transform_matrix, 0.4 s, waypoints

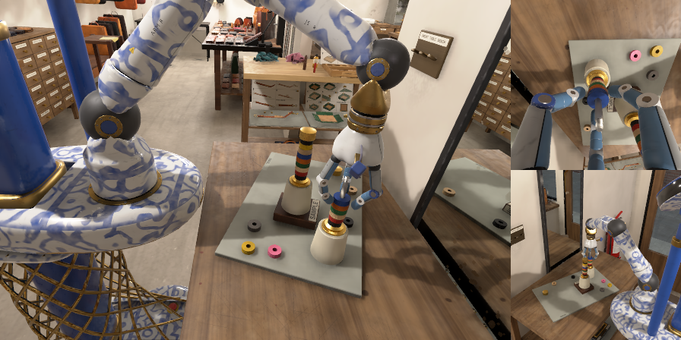R 533 -114 1038, 0 1 -100, -64 77 1, 40, tips 0 -27 147, 26 15 147, -23 14 147. Base. Camera 323 -561 1382, 6 84 -54, 100 -3 6
matrix: -0.769 -0.639 -0.003 0.533 -0.639 0.769 0.007 -0.114 -0.002 0.007 -1.000 1.038; gripper: 0.040; thumb: 0.000 -0.027 0.147; index: 0.026 0.015 0.147; middle: -0.023 0.014 0.147
base: 0.000 0.000 0.000

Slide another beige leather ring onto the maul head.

matrix: -0.769 -0.639 -0.003 0.535 -0.639 0.769 0.007 -0.111 -0.002 0.007 -1.000 1.050; gripper: 0.046; thumb: 0.000 -0.032 0.147; index: 0.026 0.015 0.146; middle: -0.027 0.016 0.147
